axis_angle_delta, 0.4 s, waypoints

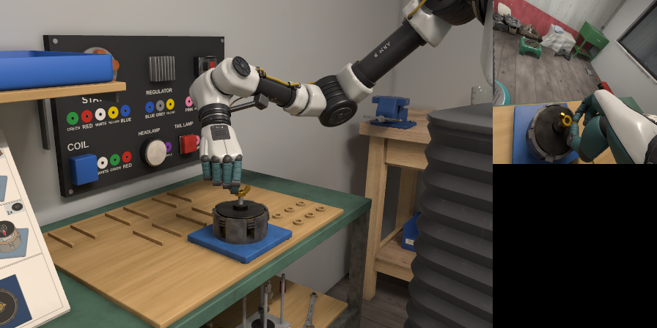R 439 -341 110, -1 9 -100, 43 90 7, 0, tips 18 37 106, 19 52 108, 7 44 66, -10 41 59, -20 38 56. Base. Camera 904 331 405, -57 -77 -27, -80 60 1

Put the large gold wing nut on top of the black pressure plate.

position: 0.0 0.1 -0.2; rotation: 0.58 0.43 -0.69 0.4; thumb: 0.1 0.7 -0.4; index: 0.1 -0.7 -0.4; middle: 0.0 0.0 0.1; ring: 0.0 0.0 0.0; little: 0.1 0.0 0.0
base: 0.0 0.0 0.0
